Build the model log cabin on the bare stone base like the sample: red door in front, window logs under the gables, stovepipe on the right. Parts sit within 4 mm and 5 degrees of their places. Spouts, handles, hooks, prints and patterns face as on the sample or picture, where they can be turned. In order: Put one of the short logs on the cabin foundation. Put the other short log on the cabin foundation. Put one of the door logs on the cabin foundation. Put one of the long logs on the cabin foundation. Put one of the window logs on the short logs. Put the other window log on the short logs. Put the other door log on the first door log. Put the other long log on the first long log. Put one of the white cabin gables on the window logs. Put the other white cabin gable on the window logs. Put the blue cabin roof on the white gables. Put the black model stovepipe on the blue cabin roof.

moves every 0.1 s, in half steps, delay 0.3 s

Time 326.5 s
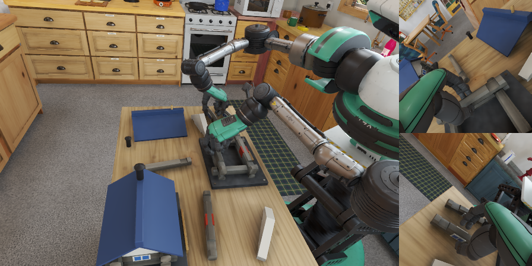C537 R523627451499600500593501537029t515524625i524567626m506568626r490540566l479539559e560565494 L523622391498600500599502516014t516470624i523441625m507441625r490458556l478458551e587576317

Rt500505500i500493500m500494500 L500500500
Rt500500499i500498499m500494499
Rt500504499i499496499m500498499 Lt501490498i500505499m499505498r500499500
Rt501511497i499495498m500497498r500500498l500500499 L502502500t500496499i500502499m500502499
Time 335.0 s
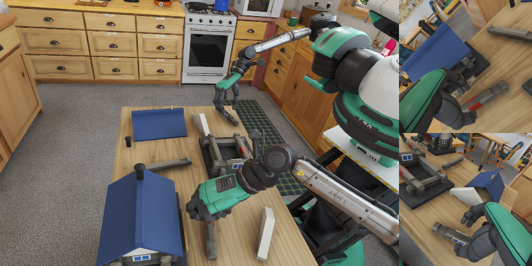C537 R538624456515595473413500450036t515521624i524572625m506572625r490540566l479540559e626551509 L518623336500600500600500505043t515482624i524424626m506424626r490460566l478461560e610578284

R500518500t500504500i500496500m500496500
R500510500t500504500i500496500m500496500
Rt500505500i500495500m500496500
R502500500t500505500i500496500m500496500
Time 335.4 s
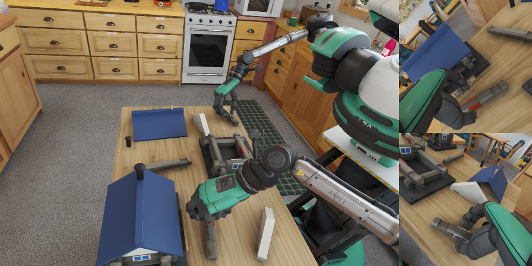C537 R538628456515595473413500450028t515525625i524568625m506568625r490540566l479540559e624552510 L518623336500600500600500505043t515482624i524424626m506424626r490460566l478461560e610578284

Rt500505500i500495500m500496500
Rt500504500i500495500m500496500
Rt499500500i500495500m500496500
Rt500504499i499499500m500499500
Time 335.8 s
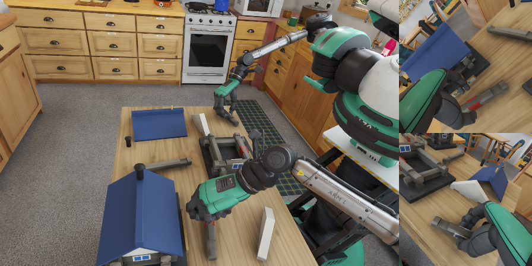C537 R538629456515595473413500450017t515530625i524562625m506563625r490540566l479540559e624552510 L518623336500600500600500505043t515482624i524424626m506424626r490460566l478461560e610578284

Rt501511497i499498499m500498499r500500498l500500499
R500492500t501517495i499496498m500496498r500500497l500500497
R500480500i499494497m500494497
R499466490500494500500i499491498m500492497r500500497
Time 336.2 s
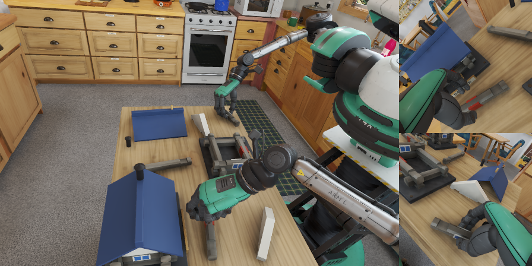C537 R538629456515595473413500450016t515531625i524561626m506562625r490540565l479540559e624552510 L518623336500600500600500505043t515482624i524424626m506424626r490460566l478461560e610578284

R496456474500482500500i498491498r500500497l501501498
R493454459500472500500l501501498
R492458451500466500500t502514496i498492497r500500497l501501498
R490464449500464500500m499493497l500500498
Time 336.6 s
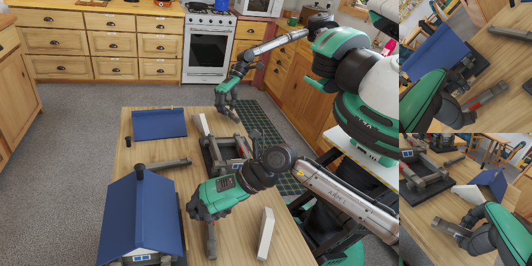C537 R538621453517595474418500443014t515532624i524561626m507562625r490540561l479540555e624551510 L518623336500600500600500505043t515482624i524424626m506424626r490460566l478461560e610578284

R490468447500462500500r500501497l500500498e441520509
R492472447500462500500
R493474445498462500500r500501498l500501498
R493476445498464500500
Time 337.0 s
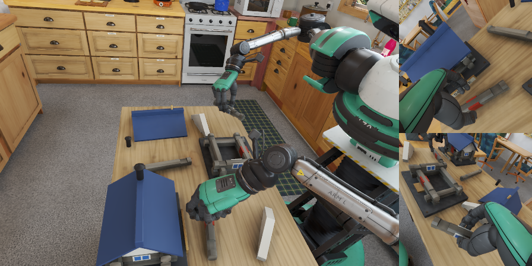C537 R537615443523595480433500426014t515532624i523561625m506561625r490540559l479541553e613554512 L518623336500600500600500505043t515482624i524424626m506424626r490460566l478461560e610578284

R493476445500464500500
R492478447500462500500r500502499
R492480447500462500500
R493486445498464500500
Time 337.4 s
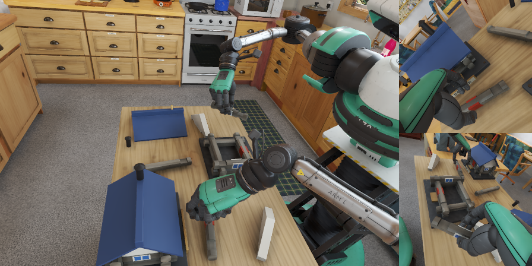C537 R535609431528595487459500409014t515532624i523561625m506561625r490541557l478542551e598556511 L518623336500600500600500505043t515482624i524424626m506424626r490460566l478461560e610578284

R493492445498464500500
R492498447500462500500
R492502447500462500500
R494512447500464500500
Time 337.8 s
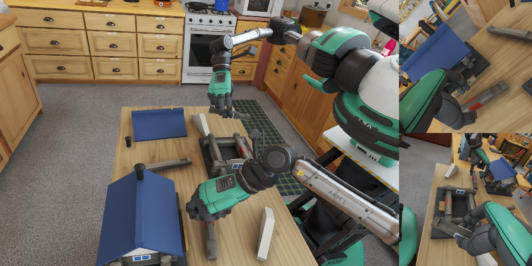C537 R534607420531595495485499401014t515532624i523561625m506561625r490543556l478542551e581558507 L518623336500600500600500505043t515482624i524424626m506424626r490460566l478461560e610578284

R494522447500466502500
R495528457500472502500
R496530472500480500500
R499522486500490500500
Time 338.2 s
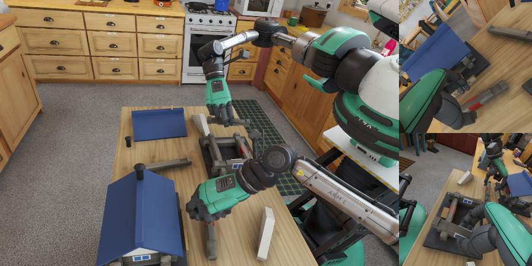C537 R532609410531595503509500400014t515532624i523561625m506561625r490543556l478542551e565560498 L517623336500600500600500505043t515482624i524424626m506424626r490460566l478461560e610578284

R502510496
hold
hold
hold
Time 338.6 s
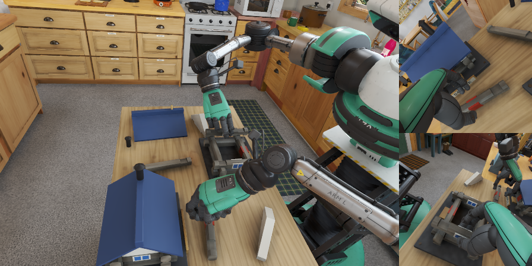C537 R532614406530595506518500402014t515532624i523561625m506561625r490543556l478542551e560562494 L517623336500600500600500505043t515482624i524424626m506424626r490460566l478461560e610578284

R498506502496500500500 L502508498t500495500i500506500m500506500
R498514502 L502518498
R500520502496500500500 L502526500t500495500i500506499m500506499
R500520502 L500526500t500496500i500507499m500506499e502504500
